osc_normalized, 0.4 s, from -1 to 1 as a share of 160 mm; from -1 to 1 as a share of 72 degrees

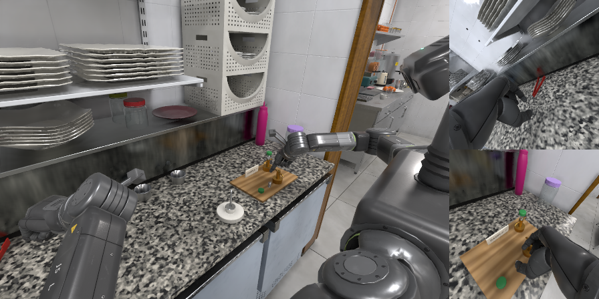R 506 -338 952, 36 20 -91, 38 -93 -5, 16, tips 15 25 124, 15 69 125, 7 43 74, -10 40 66, -21 39 60. L 498 451 1097, 31 15 -94, -85 -39 -34, 9, tips 15 -29 124, 15 -64 125, 6 -44 74, -10 -40 66, -21 -39 60. Base. Camera 26 468 1471, 63 -64 -43, -70 -71 4

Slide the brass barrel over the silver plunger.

[-0.011, -0.319, -0.072, -0.041, 0.041, -0.136, 0.66, 0.000, 0.000, 0.000, 0.000, 0.000, 0.000, 0.000, 0.000, 0.000, 0.000, 0.000, 0.000, 0.000, 0.000, 0.000, 0.000, 0.000, 0.000, 0.000, 0.000, 0.000, 0.80, 0.000, 0.000, 0.000, 0.000, 0.000, 0.000, 0.000, 0.000, 0.000, 0.000, 0.000, 0.000, 0.000, 0.000, 0.000, 0.000, 0.000, 0.000]
